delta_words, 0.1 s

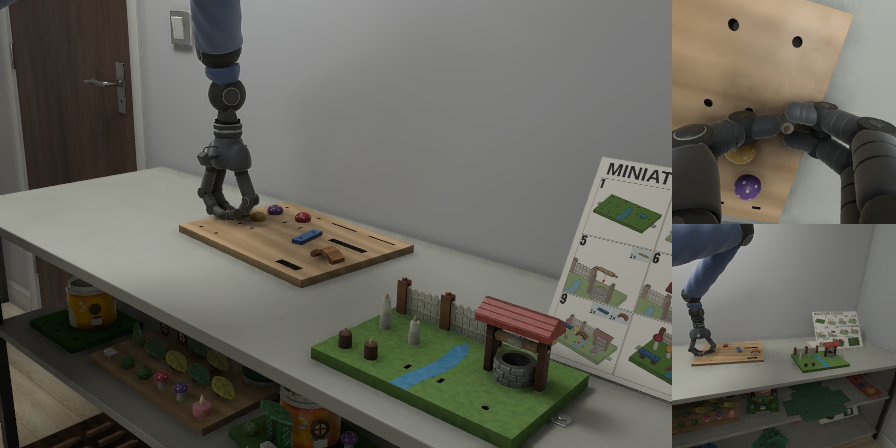R -219 455 1478, 0 100 0, -79 0 61, 2, tips 0 -15 159, 15 10 160, -15 10 160. Base. Camera 475, 1 30 95, 100 -2 0

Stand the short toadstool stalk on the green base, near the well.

R right 0 close 2t500504498i500497499m500498499
